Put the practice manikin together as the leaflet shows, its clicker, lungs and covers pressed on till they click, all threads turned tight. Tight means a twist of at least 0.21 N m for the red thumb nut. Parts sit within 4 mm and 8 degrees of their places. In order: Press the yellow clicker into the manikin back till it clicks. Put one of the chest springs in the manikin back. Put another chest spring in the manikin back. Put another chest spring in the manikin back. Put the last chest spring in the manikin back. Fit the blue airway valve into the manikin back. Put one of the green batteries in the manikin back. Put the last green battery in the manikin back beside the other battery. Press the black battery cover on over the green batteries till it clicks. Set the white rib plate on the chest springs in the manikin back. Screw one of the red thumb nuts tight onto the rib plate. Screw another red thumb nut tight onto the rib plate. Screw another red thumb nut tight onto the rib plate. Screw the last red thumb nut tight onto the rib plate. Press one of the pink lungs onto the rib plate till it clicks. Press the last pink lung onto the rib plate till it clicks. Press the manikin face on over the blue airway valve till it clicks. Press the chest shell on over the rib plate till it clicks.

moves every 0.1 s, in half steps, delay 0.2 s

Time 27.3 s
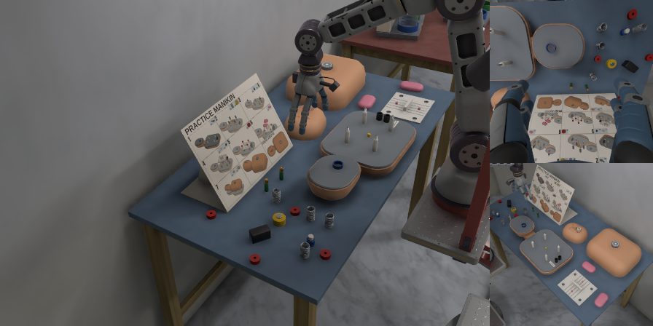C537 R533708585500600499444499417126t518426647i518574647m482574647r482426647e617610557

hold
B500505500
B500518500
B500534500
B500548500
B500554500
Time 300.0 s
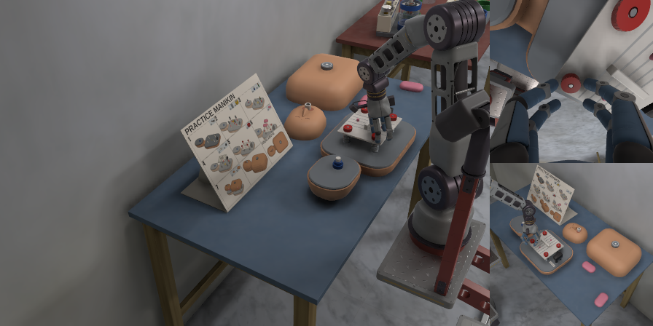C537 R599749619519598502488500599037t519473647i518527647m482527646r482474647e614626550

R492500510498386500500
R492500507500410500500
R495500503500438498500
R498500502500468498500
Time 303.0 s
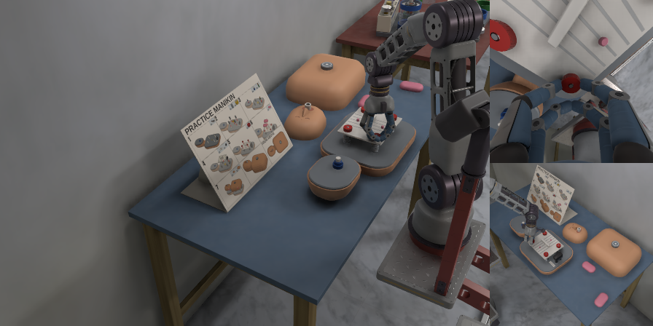C537 R595749614500598480600500498023t518480647i518519647m482506642r482495642e615627555

R494500499500568500500
R498500500502536500500
hold
R500500498500504500500
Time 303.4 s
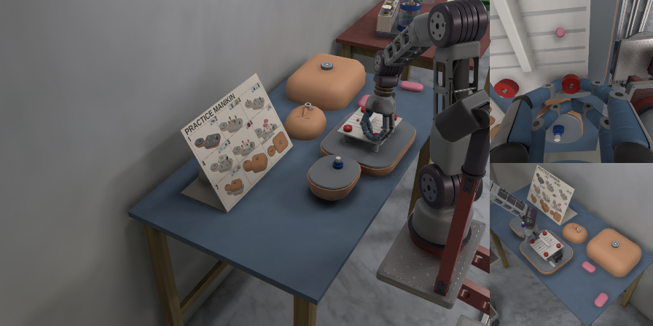C537 R592749615487598485576500435022t517480647i518519646m482506642r482495642e617627553

hold
R500500500500504500500t501526488i499467484
R500500500500518500500
R498500502500534500500
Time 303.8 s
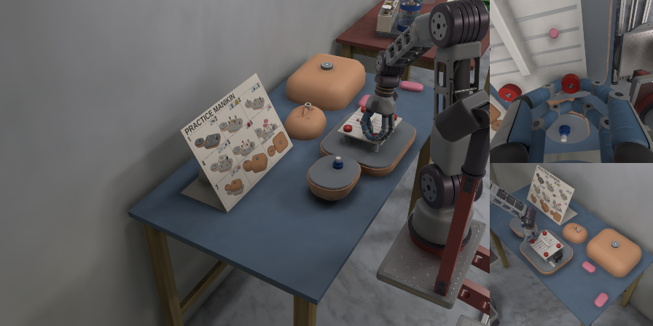C537 R592749615486598486572500431023t517480647i518519646m482506642r482495642e618627552

R498500502500540500500t502526488i499467484
R498500502500538500500i498467484
R500500502500524500500i498467484
Ri498467484
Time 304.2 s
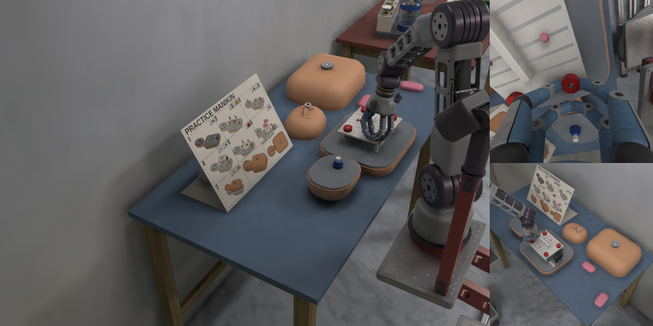C537 R592749616483598489556500417023t517480647i518519646m482506642r482495642e618626551

Ri498467484
R497500497500502500500i498467484
Ri498467484
Ri498467484
R498500498500502500500i498467484
R496500499500518500500i498467484
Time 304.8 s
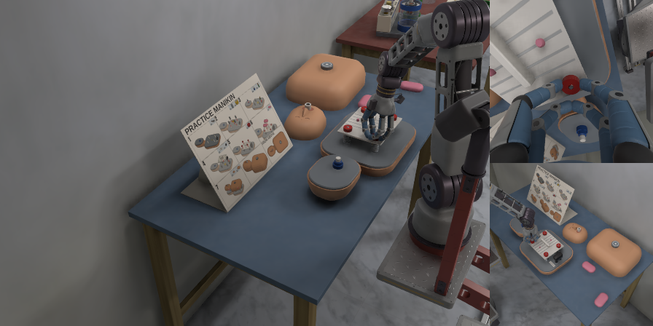C537 R592749616483598490550500413022t518481647i518519646m482506642r482495642e618626551

R496500501500536500500i498467484
R496500501500540502500i498467484
R494500501500536502500i498467484
R496500499500524500500i498467484
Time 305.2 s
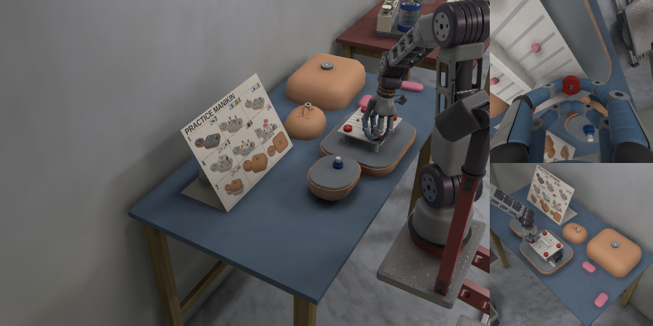C537 R592749617482598493536500407022t518481647i518519646m482506642r482495642e618626550

R498500500i497467485
Ri497467485
Ri497467485
Rt501521491i498473488m500485492r500515492
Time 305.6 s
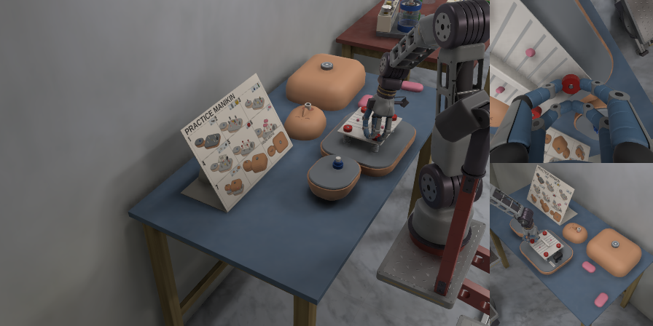C537 R591749617481598495524500403023t518481647i518519647m482506642r482495642e619626549

R498502498500500500500t500508497i499489496m500494497r500506497
R498502498500498500500t500499500i500500501m500500501r500500501
R499500496500486500500i500501500m500501500r500499500
R501500496500472500500
R503502495500438500500t500500499i500501499m500500499r500499499
R506502491500404500500t500499500i500503500m500502500r500498500
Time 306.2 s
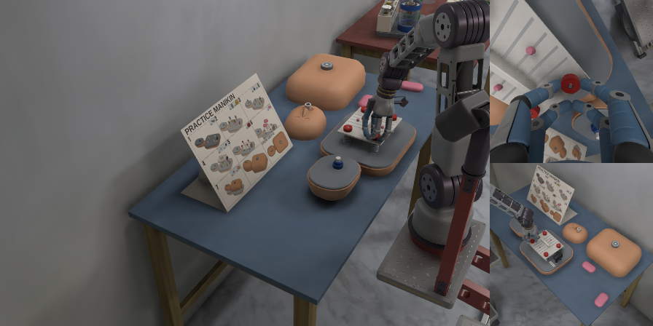C537 R591749617481598494530500405027t518478647i518520647m482507643r482493643e619626549

R508500492498384500500t500495500i500506500m500509502r500491502
R510500492498380498500t500493499i500509500m500515503r500485503
R513500495500380498500t501494499i500507500m500515503r500485503
R513500497500380500500t501498500i500502500r500488503
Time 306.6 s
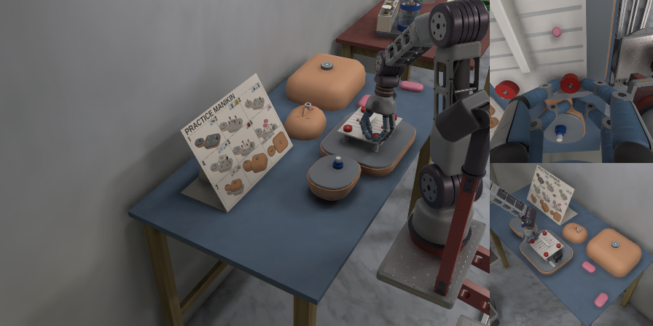C537 R593749615489598484583500444033t518475647i518524647m482512643r482489643e617627552

R514500501500380500500t500502500i500498500m500506502
R514500503498380498500t500503500r500496501
R511500505500380498500m500502501
R510500508500382500500
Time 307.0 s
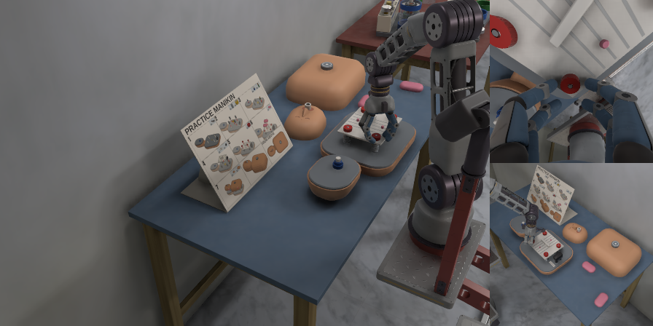C537 R596749614505598481597500524040t518472647i518528647m482525646r482475647e615627555

R510500510500382500500m500501500
R508500512498380498500
R503500513498380498500
R501500513500380500500
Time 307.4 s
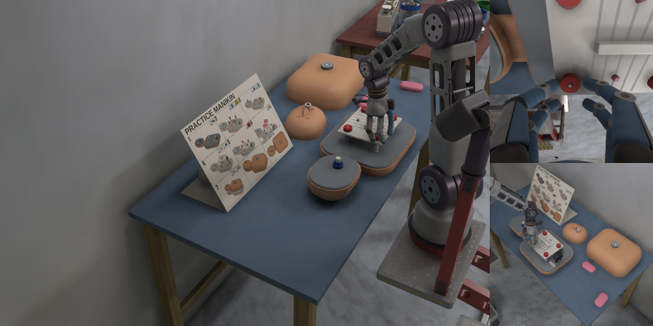C537 R598749616517598491547500588037t518474646i518527647m482526647r482474647e614627553

R497500514500380500500
R495500511500384498500
R496500509500408498500
R497500505500436500500
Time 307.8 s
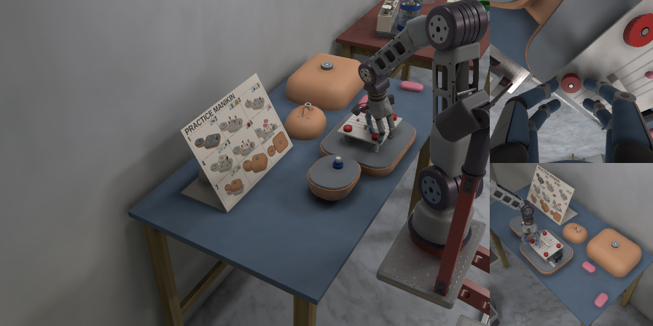C537 R598749620518598507465500594037t518474646i518526647m482526647r482474647e615626548

R497500503500466500500
hold
R500500500
hold
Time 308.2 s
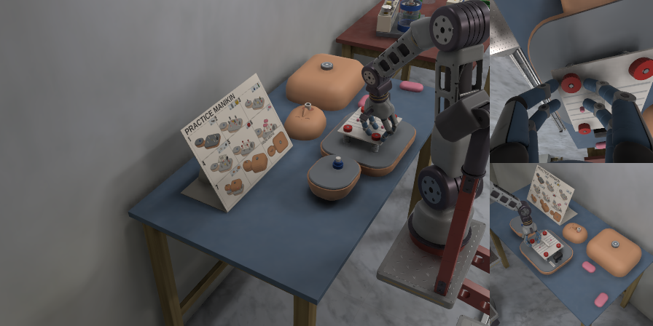C537 R598749621514598514431500573037t518474646i518526647m482526647r482474647e616625545

hold
Rt500501500i500499500m500498500r500501500
R500500500500502500500t500504500i500495500m500495500r500505500
R500500500500506500500t500508500i500492500m500491500r500508500
R500500500500510500500t500510500i500490500m500495500r500510500
R502500498500526500500t500505500i500495500m500494500r500505500
R503500495500546500500t500501500i500498500m500498500
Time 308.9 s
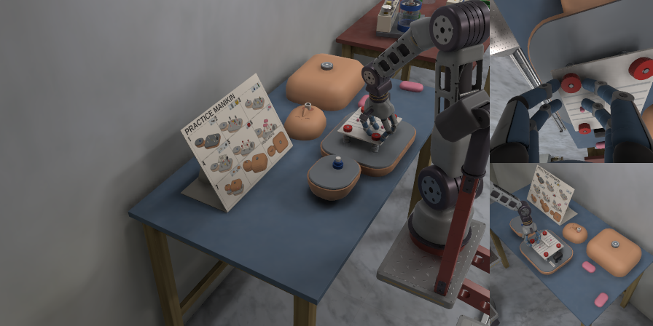C537 R598749621515598514433500574030t518477646i518523647m482522647r482477647e616625545

R504502493500566502500t500509497i500486495m500487496r500510496
R504502493500576502500t500518492i500474488m500477489r500522489
R503500495500570500500t500524489i500466483m500470484r500529485
R501500494500554500500m500479488r500521489
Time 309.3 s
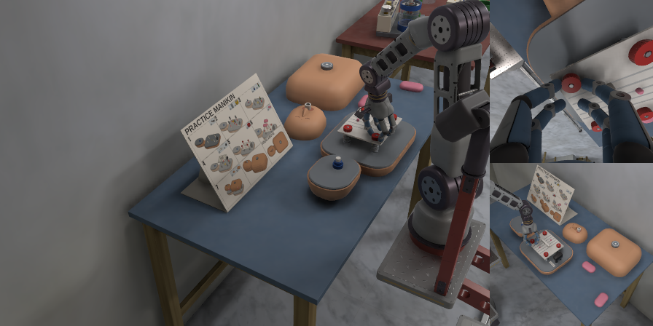C537 R598749620518598509457500590026t518479647i518521647m482516646r482484646e615625547

R501500496500530500500t501525489i500467484m500482490r500518491
R502500498500512500500
hold
hold
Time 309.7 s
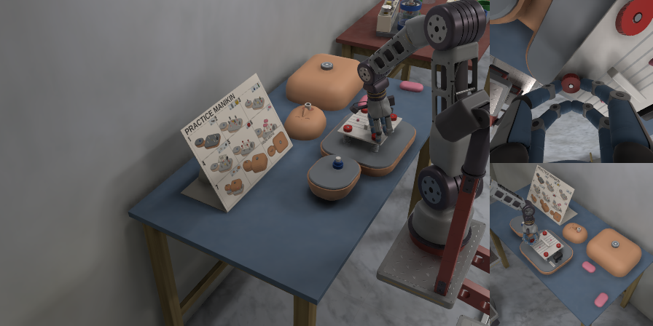C537 R599749618520598502493500600023t516481647i518519646m482505641r482495641e614626549

R500498500t501513496i500482494m500490496r500509496
Rt500499500i500499500m500499500r500501500
R500496500i500501500m500501500r500499500
R502492500
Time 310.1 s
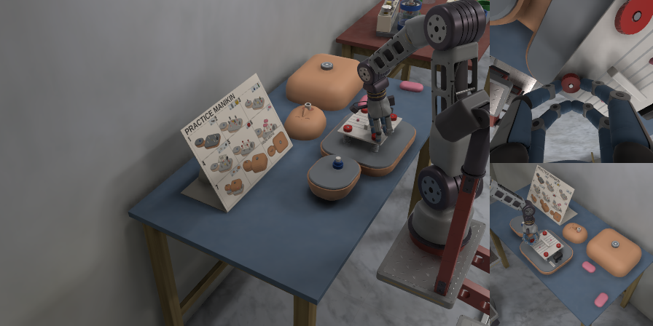C537 R599749618520598501493500600024t516480647i518520646m482506642r482495642e614626549

R502476500t500500499i500500499m500500499r500499499
R500458500t500500499i500500499m500500499
R500450500t500495500i500504500m500506501r500494501
R500456500t501494500i500507500m500514503r500486503
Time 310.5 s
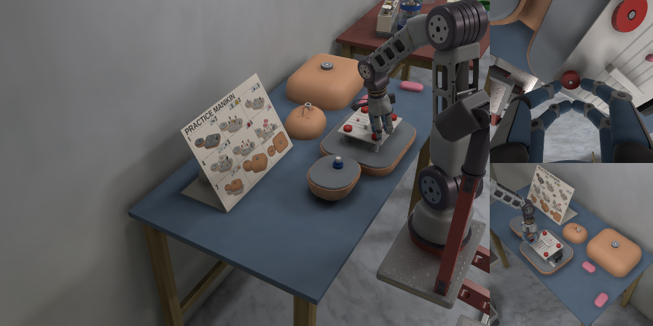C537 R599746618520598501494500600026t516479647i518521646m482507642r482493642e615626548

R500474500i500505501m500516504r500484504
Rt502499500m500513503r500487503
Rm500508502r500492502
R500500500
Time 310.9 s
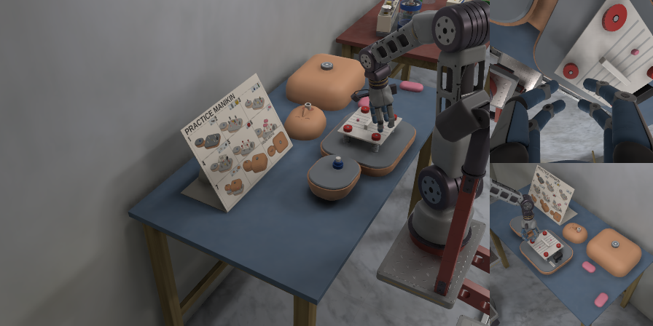C537 R599738618520598501494500600038t517473646i518527646m482520645r482480645e617625543

B500499500
B500496500
Rm500501500r500499500 B500490500
B500483500
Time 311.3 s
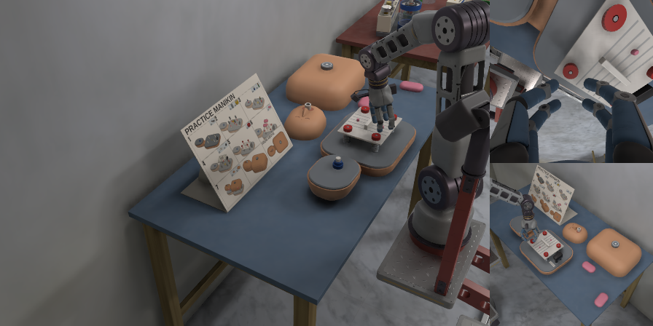C537 R599738618520598501494500600037t518474647i518527647m482525646r482475646e617625543

B500475500
B500468500
B500462500
B500456500
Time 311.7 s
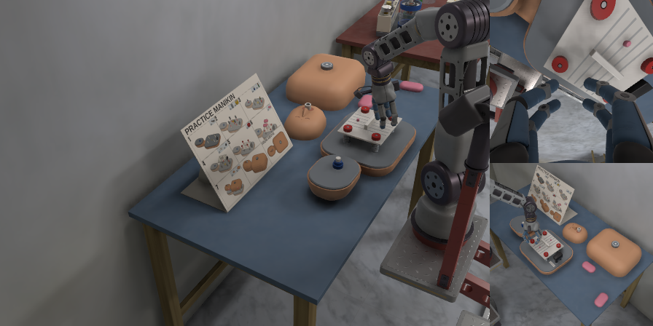C537 R603738625520598501494500600037t518474647i518527647m482526646r482474646e620625548

B500450500
B500444500
B500439500
B500435500
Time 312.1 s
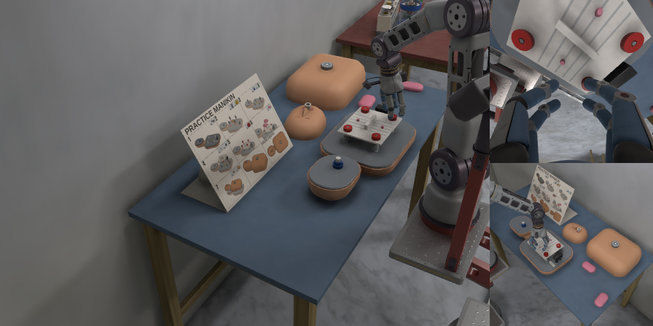C537 R614738640520598501494500600037t518474647i518527647m482526646r482474646e630625563

B500431500
B500428500
B500425500
B500424500
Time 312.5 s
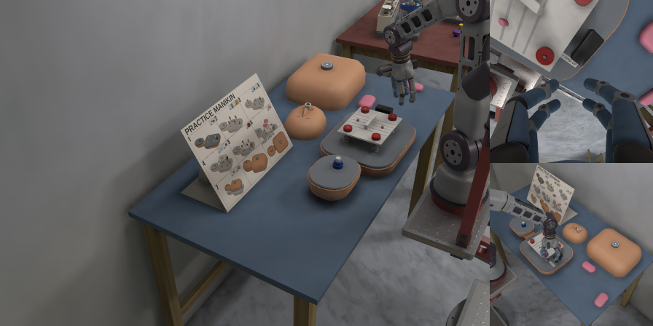C537 R629738662520598501494500600037t518474647i518527647m482526646r482474646e645625584

B500423500
B500422500
B500422500
B500423500
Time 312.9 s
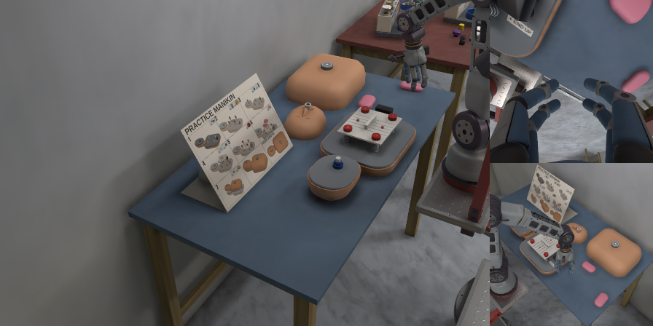C537 R646738688520598501494500600037t518474647i518527647m482526646r482474646e662625610

B500426500
B500428500
B500431500
B500435500
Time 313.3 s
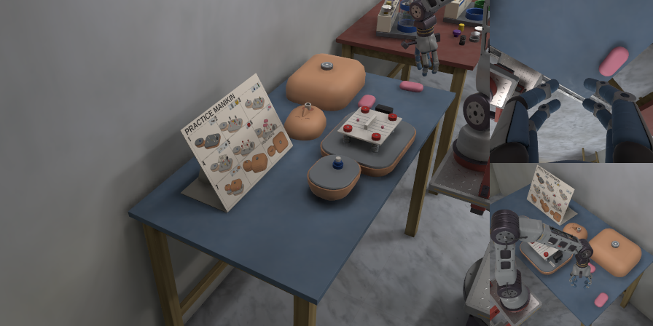C537 R664738714520598501494500600037t518474647i518527647m482526646r482474646e680625636

B500439500
B500444500
B500449500
B500456500
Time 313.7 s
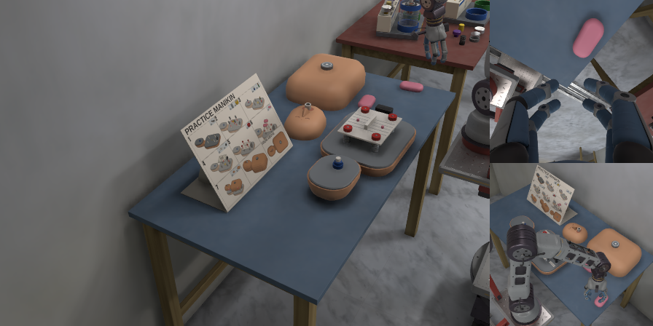C537 R678738736520598501494500600037t518474647i518527647m482526646r482474646e695625658

B500462500
B500468500
B500475500
B500482500
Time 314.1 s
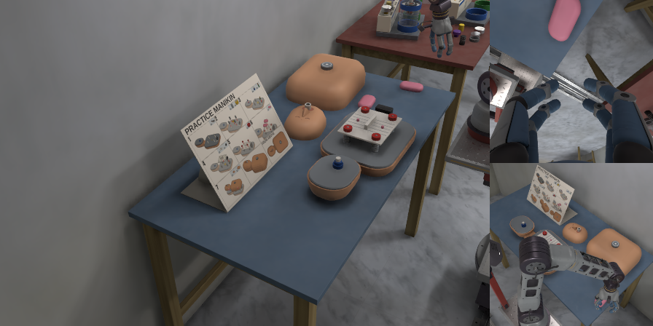C537 R688738750520598501494500600037t518474647i518527647m482526646r482474646e705625674

B500490500
hold
hold
hold
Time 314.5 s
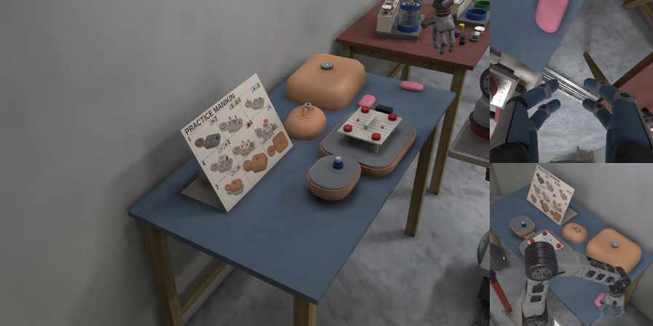C537 R692738756520598501494500600037t518474647i518527647m482526646r482474646e710625680

hold
R485514495498492502500t500499500m500501500r500499500
R468528487497482503500t500495500i500504500m500505500r500495500
R453542482492462507500t500492500i500507500m500508500r500492500
R445548478490446510500t500489500i500511500m500511500r500489500
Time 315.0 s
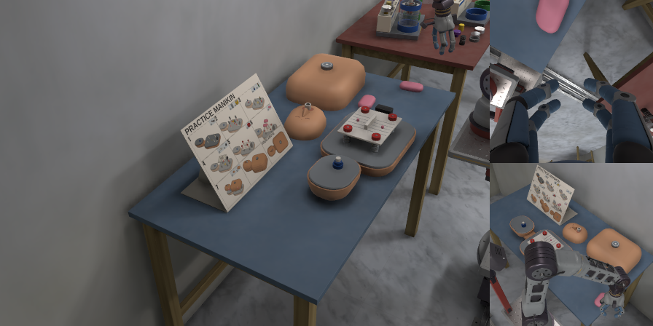C537 R691739755519598501492500600037t518474647i518527647m482526646r482474646e709625681

R442554477489436512500t500489500i500512500m500512500r500489500
R442552475491434512500t500489500i500512500m500512500r500488500
R442552475493434513500t500489500i500512500m500512500r500488500
R442552477493436513500t500489500i500512500m500512500r500488500
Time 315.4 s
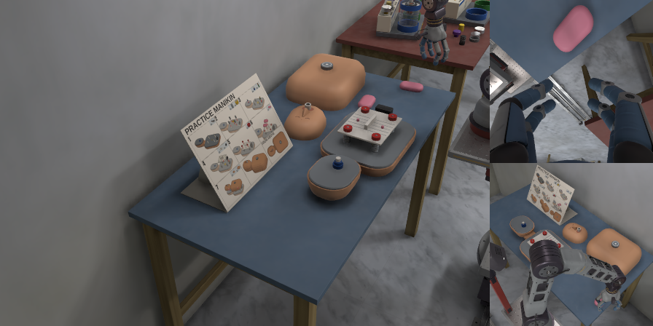C537 R680748751513599501460505591058t518463647i518536647m482536647r482464646e706626685

R442552477495436513500t500489500i500512500m500512500r500488500
R444550477497440512500m500508500
R455542482498458510500
R466532486499478506500
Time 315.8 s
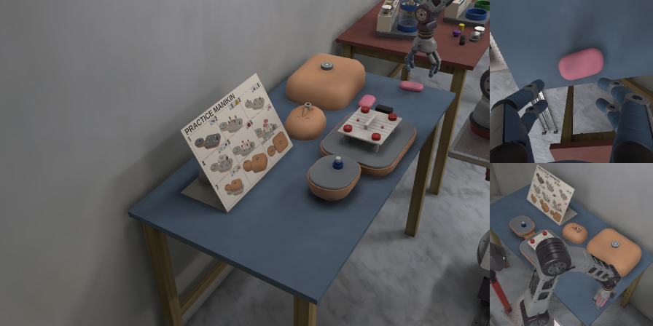C537 R668759746504600500423503564085t518449647i518550647m482551647r482450647e700628690

R481516492500492502500
hold
hold
hold
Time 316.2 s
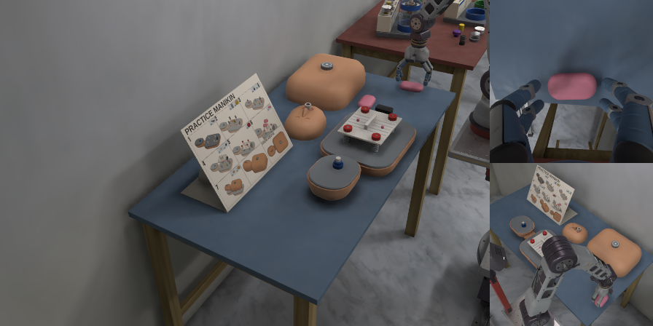C537 R661766743500600500411500546093t518445647i518555647m482555647r482445647e696630693

hold
hold
hold
R498500500
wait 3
R500518502
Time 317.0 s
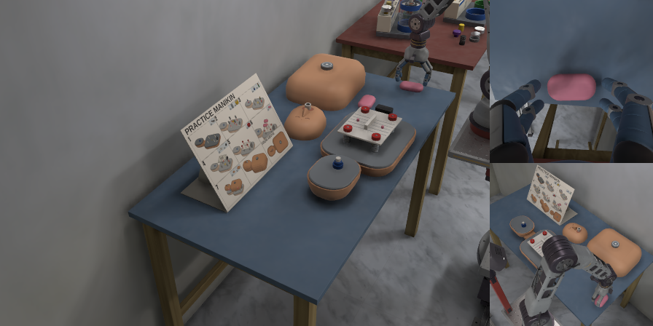C537 R660766743500600500412500547094t518445647i518555647m482555647r482445647e695630693

R499534504
R501538504
R502528502
R500518500
hold
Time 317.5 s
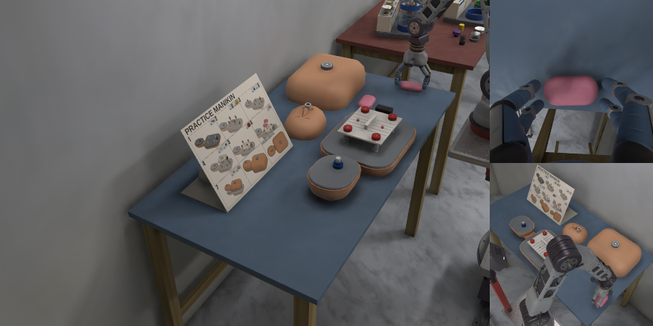C537 R660771743500600500412500547094t518445647i518555647m482555647r482445647e693631697

hold
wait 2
R502502500t500507500i500498500m500497500r500503500
Rt500510500i500494500m500494500r500507500
R502502500t500513500i500491500m500490500r500510500
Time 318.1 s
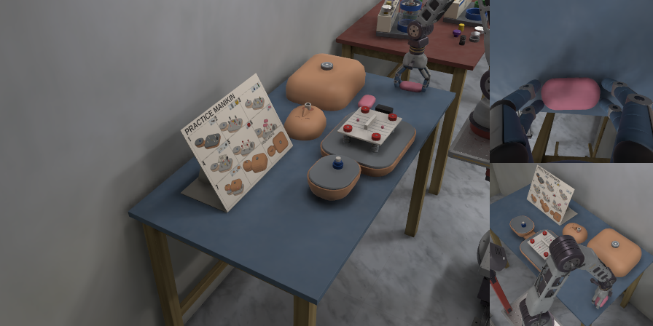C537 R660773743500600500412500547093t518446647i518555647m482555647r482445647e692632699

Rt500501500i500489500m500501500r500512500
Rt500496500i500499500m500497500r500502500
Rt500501500i500492500m500489500r500508500
R500492500t500508500i500485500m500482500r500516500
R500482500t500511500i500482500m500480500r500519500
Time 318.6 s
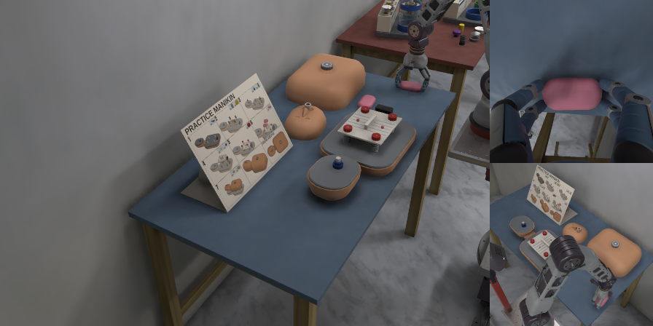C537 R661774743500600500412500547084t518450647i518550647m482553647r482450646e692632699

R498462498i500484499m500482500r500519499
R494448490r500519499
R475444466500496502500
R452450440500490500500i500486499m500484499
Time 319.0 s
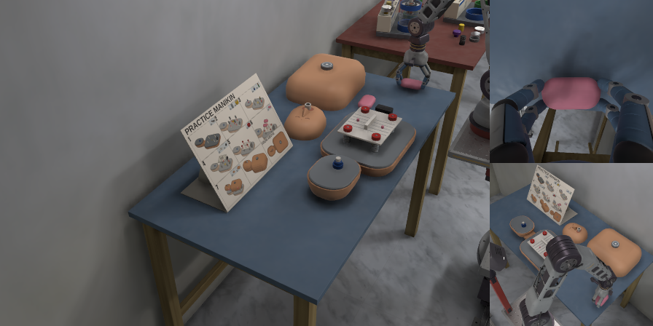C537 R661769743500600500412500547080t519452647i518547647m482549647r482451647e694631696

R437458421500480500500
R434464416500470500500
R434470416500462500500
R432472416498458500500
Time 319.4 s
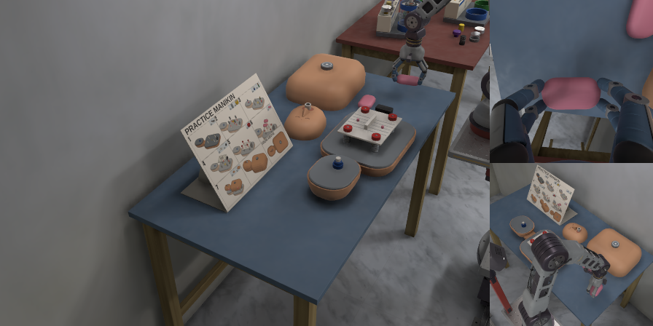C537 R651759731500600501407500538080t519452647i518547647m482549647r482451647e697627685

R431472415498458502500
R432472416498458502500
R432472416500458502500
R432472416500458500500
